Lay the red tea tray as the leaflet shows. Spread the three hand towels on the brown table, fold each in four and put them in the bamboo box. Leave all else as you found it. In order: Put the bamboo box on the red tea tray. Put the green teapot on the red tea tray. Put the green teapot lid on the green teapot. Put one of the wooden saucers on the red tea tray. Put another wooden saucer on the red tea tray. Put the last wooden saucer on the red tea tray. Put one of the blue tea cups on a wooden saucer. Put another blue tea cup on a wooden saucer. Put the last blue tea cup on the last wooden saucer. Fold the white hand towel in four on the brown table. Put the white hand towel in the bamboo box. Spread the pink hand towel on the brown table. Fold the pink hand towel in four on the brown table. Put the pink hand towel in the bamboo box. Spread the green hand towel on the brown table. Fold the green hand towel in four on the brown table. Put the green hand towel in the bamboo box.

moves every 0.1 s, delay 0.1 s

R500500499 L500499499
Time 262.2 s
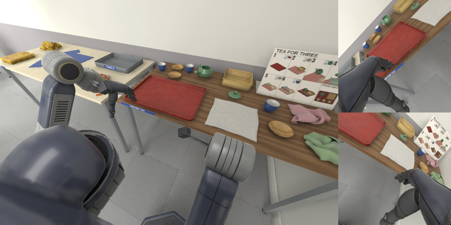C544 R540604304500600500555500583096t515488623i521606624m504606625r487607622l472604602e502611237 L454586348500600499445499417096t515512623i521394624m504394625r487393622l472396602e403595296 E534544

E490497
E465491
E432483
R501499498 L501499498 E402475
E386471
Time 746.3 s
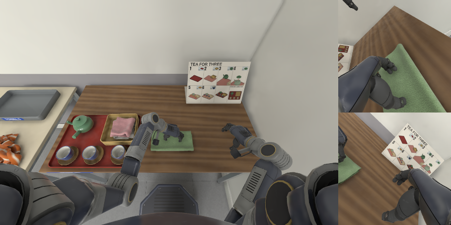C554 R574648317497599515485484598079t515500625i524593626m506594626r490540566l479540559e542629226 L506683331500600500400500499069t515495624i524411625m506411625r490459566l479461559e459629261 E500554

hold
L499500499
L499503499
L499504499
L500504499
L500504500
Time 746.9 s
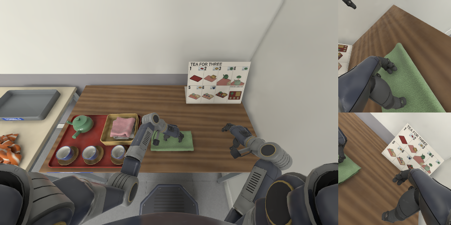C554 R574648317497599515485484598079t515500625i524593626m506594626r490540566l479540559e542629226 L506685331499600500400499499069t515495624i524411625m506411625r490459566l479461559e459629261 E500554

L500504499
L499505499
L499506499i499499500
L499506499500500500500i499499500
L499506499m500499501
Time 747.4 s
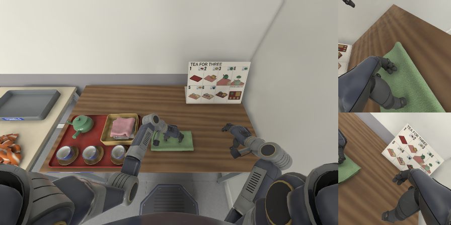C554 R575648317497599515485484598079t515500625i524593626m506594626r490540566l479540559e542629226 L507686332500600500400500499069t515496624i524411625m506411625r490459566l479461559e460629262 E500554

hold
L499505499t500500501
Lt500494500i500502500m500502500
L499504499t500488500i500505500m500505500r500500498l500500498
Lt500480499i499509500m499509499r500500497
Lt501478498i499512500m499511499l501500497
R500499499 Lt501480498i499512500m500511499r500500497
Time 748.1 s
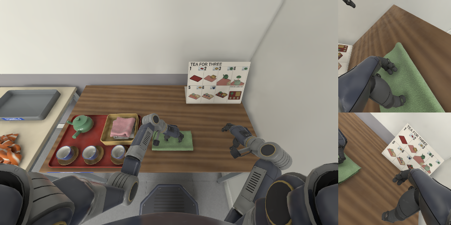C554 R574648317497599515485484598079t515500625i524593626m506594626r490540566l479540559e542629226 L507686332501600501400501499062t515491624i524413625m507413625r490459565l479461558e460629262 E500554

Lt501490499m500508500r500500497l501499498
Lt500497499r500500498
Lt500507501i501500500m500499501r500500501l500500501
Lt499514502i501496500m500494501r500499503l500501503
Lt499516502i501494500m500493501r500500504
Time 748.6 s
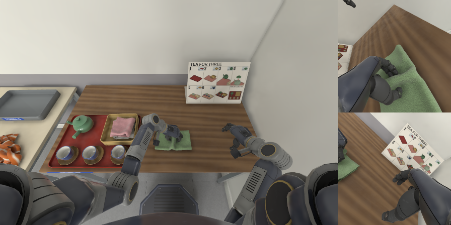C554 R575648317497599515485484598079t515500625i524593626m506594626r490540566l479540559e542629226 L507686332501600501400501499032t516472622i523424625m506425624r490459561l479460555e459629262 E500554

Lt499514501i500494500m500493501r500500502
Lt500512500i500495500m500494501r500500502l500500502
Lt500510500i500496500m500495501r500500501
Lt501507500i500496500m500495501
Lt501494500i500502500m500501500
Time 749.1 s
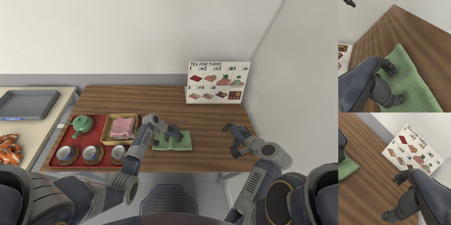C554 R575648317497599515485484598079t515500625i524593626m506594626r490540566l479540559e542629226 L507686332501600501400501499054t514488624i523419625m506419625r490459565l479461559e460629262 E500554

Lt501482499i500507500m500506500r500500498l500500498
Lt502472496i499512499m500511498r500500497
Lt502470494i499514499m500513498l501500497
Li499513498m500512497r499500497l501499497
L498503498t501494499i500508499m500506500r499500497
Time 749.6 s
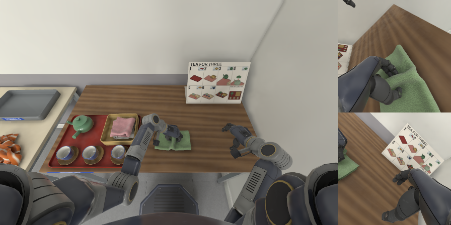C554 R575648317497599515485484598079t515500625i524593626m506594626r490540566l479540559e542629226 L507686332501600501400501499024t516467621i523427624m506428623r491459563l479461557e459629262 E500554

Lt500501501i500504500r500500498l500500499
L498503498t500508503i500499501m500498502r500500502l501500501
Lt499515503i501495501m500495502r500500504l501501503
Lt499517503i501494501m500493502r500500504l500501503
L498504498t499516502i501493501m500493502l500500502
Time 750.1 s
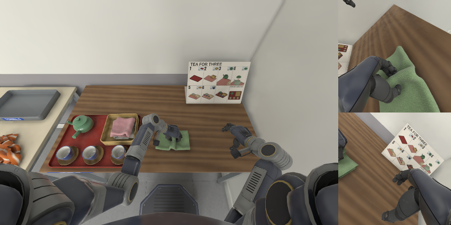C554 R575648317497599515485484598079t515500625i524593626m506594626r490540566l479540559e542629226 L507686332501600501400501499018t516466622i523432624m506432624r490460562l479460556e459629262 E500554

Lt499513501i501494501m500493501r500500502l500500501
Lt500510501i501495501m500494502l500500501
Li500495501
Lt501495500i500501500m500500501
Lt501482497i499507499m500506498r500500498l500499498
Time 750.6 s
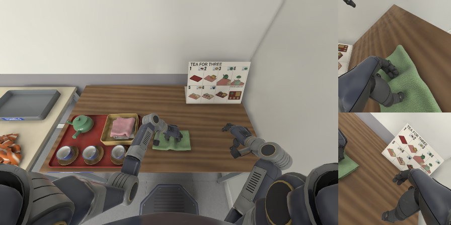C554 R575648317497599515485484598079t515500625i524593626m506594626r490540566l479540559e542629226 L507686332501600501400501499042t515483624i524426625m506426625r490460566l479461559e460629262 E500554

Lt502472494i499512498m500511497r500500497l501500497
L498504497t503472492i499514497m500512496l501500497
L498503498t502480493i499512497m500511497r500500497l501499497
L498503498t501490497i499508498m500507499r500500497l501500498
L498504498t500497500i500505500m500503501r500500497l500500498
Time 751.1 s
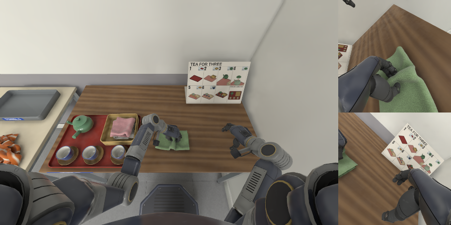C554 R575648317497599515485484598079t515500625i524593626m506594626r490540566l479540559e542629226 L507686332501600500400501499010t516461620i523435624m506436622r490460562l479460555e459629262 E500554

Lt500500501i500503500m500501501r500500497l500500498
Lt500501501i500502501m500501501l500500498
L498505498t500502501m500500501r500499497l500499498
Lt500502501i500501500r500500499l500500499
Lt499505501i500499500m500498501r500500502l500500502
Lt499507502i501499501r500500508l500501507
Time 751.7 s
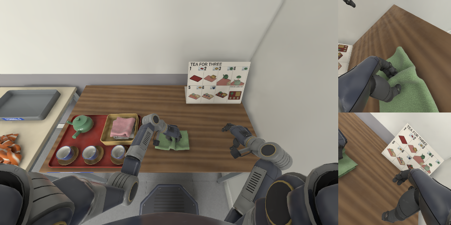C554 R575648317497599515485484598079t515500625i524593626m506594626r490540566l479540559e542629226 L507686332501600501400501499013t516465623i523436625m506437624r490459558l479460552e459629262 E500554

Lt499507502m500498502r499498506
Lt499502502i500502501m500501502r499500505
L498505498t500493498i499503499m500503499r500500501
Lt502481494i499508497m500508497r500500498l500499498
L498505498t502476491i499511496m499510495r500500497l501500497
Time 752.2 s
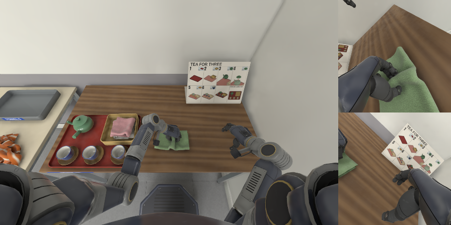C554 R575648317497599515485484598079t515500625i524593626m506594626r490540566l479540559e542629226 L507686332501600501400501499016t515468624i523437625m506438625r490459565l478461559e459629262 E500554

Lt503476491i499512497m499511496r500500497l501499497
Lt503477490i498511497r500500497l501499498
Lr500500497l501499498
Lt503477490i498511496m500511496l500500498
Lr500500497l500500498
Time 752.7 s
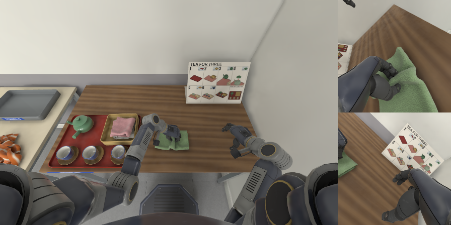C554 R575648317497599515485484598079t515500625i524593626m506594626r490540566l479540559e542629226 L507686332501600500400501499007t515462623i523440624m506441624r490459561l479460556e460629262 E500554

Lt503476490i499512496l500500498
L498505498m499511495r500499497l500499498
Ll500499498
Lt503475489i498512496m499512495
Lr500499499
L498504498
Lr499499499
Li498512496
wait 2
L498501498
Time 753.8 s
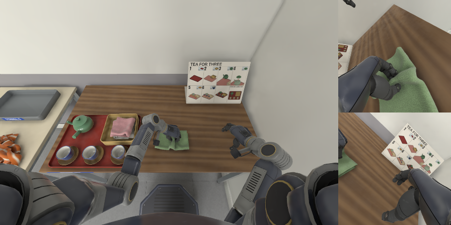C554 R575648317497599515485484598079t515500625i524593626m506594626r490540566l479540559e542629226 L507686332501600501400501499006t516462623i523441625m506441624r489458556l478459551e459629262 E500554

L498498498
L498493498
L498487498
L499482499m499512495
L500481499
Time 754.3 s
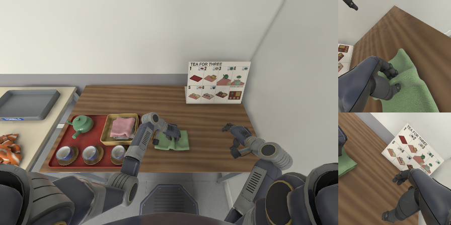C554 R575648317497599515485484598079t515500625i524593626m506594626r490540566l479540559e542629226 L506682331500600500400500499005t516462623i523441625m506442624r489458556l478459551e459629261 E500554

L500481499t503474489i498512496
L500480499
L500480500
L500481500t503473488i498513495m500512494
L499481500
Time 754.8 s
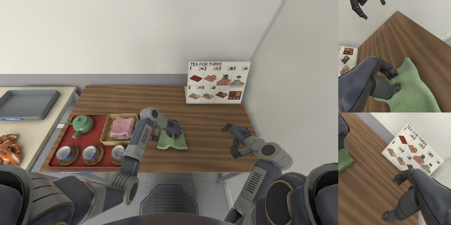C554 R575648317497599515485484598079t515500625i524593626m506594626r490540566l479540559e542629226 L506672332500600500400500499005t515462624i523441625m505442624r489458556l478459551e459629262 E500554

L498481500499500501500
L498481500
L497482501
L496482503
L494483503
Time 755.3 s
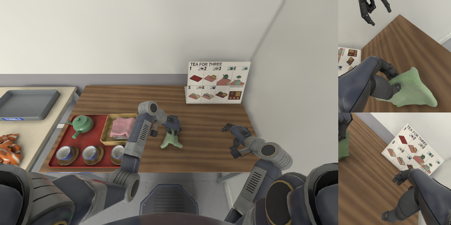C554 R575648317497599515485484598079t515500625i524593626m506594626r490540566l479540559e542629226 L505662332499600500400499499005t516462624i523441625m506442624r489458556l478459551e460629264 E500554

L493483504500499500500
L493483505
L492484506
L490486506500499500500
L489487506
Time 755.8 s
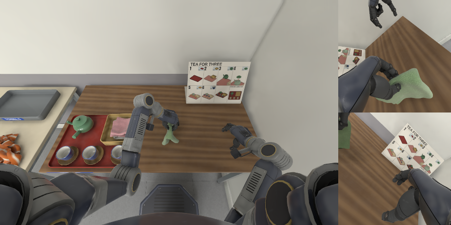C554 R575648317497599515485484598079t515500625i524593626m506594626r490540566l479540559e542629226 L502653335499600500400499498005t515462624i523441625m506442624r489458556l478459551e461627268 E500554

L489489506
L488491507
L487493507
L485495507
L484496508
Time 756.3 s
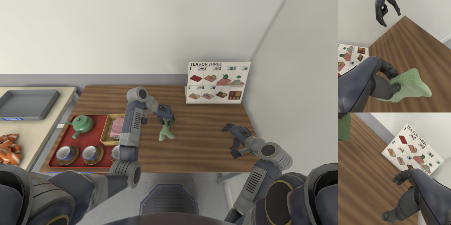C554 R575648317497599515485484598079t515500625i524593626m506594626r490540566l479540559e542628225 L495648339499600500400499498005t515462624i523441625m506442624r489458556l478459551e461625273 E500554

L484498508
L484499508
L483499509
L483499508
L485500507
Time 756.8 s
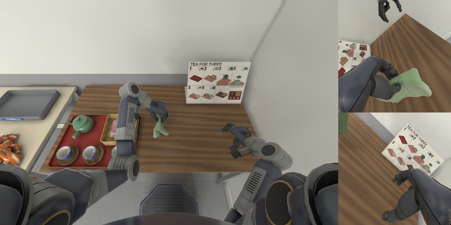C554 R575648317497599515485484598079t515500625i524593626m506594626r490540566l479540559e542628225 L486647345499600500400499498005t515462624i523441625m506442624r489458556l478459551e460624277 E500554

L488500505
L492499504
L494499502
hold
hold
